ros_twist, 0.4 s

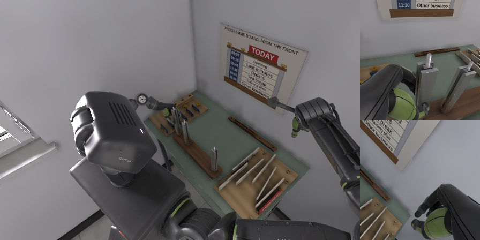R 518 -285 365, -1 0 -100, 100 0 -1, 0, tips 15 37 124, 16 56 126, 6 44 74, -10 40 66, -22 39 60. L 447 252 161, -15 -62 -77, -97 25 -1, 18, tips 15 -31 124, 23 -63 125, 6 -63 125, -10 -43 56, -22 -42 51. Base. Camera -25 -291 939, 46 50 -73, 63 -76 -12

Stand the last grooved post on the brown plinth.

right_twist: {linear: {x: 0.000, y: 0.000, z: 0.000}, angular: {x: 0.00, y: 0.00, z: 0.00}}
right_gripper: {position: 0.001}
right_thumb: {thumb_x: 0.000, thumb_y: 0.000, thumb_z: 0.000}
right_index: {index_x: 0.000, index_y: 0.000, index_z: 0.000}
right_middle: {middle_x: 0.000, middle_y: 0.000, middle_z: 0.000}
right_ring: {ring_x: 0.000, ring_y: 0.000, ring_z: 0.000}
right_little: {little_x: 0.000, little_y: 0.000, little_z: 0.000}
left_twist: {linear: {x: -0.001, y: 0.000, z: -0.022}, angular: {x: -0.03, y: 0.01, z: -0.02}}
left_gripper: {position: 0.003}
left_thumb: {thumb_x: 0.000, thumb_y: 0.000, thumb_z: 0.000}
left_index: {index_x: 0.000, index_y: 0.000, index_z: 0.000}
left_middle: {middle_x: 0.000, middle_y: 0.000, middle_z: 0.000}
left_ring: {ring_x: 0.000, ring_y: 0.000, ring_z: 0.000}
left_little: {little_x: 0.000, little_y: 0.000, little_z: 0.000}
cmd_vel: {linear: {x: 0.000, y: 0.000}, angular: {z: 0.000}}
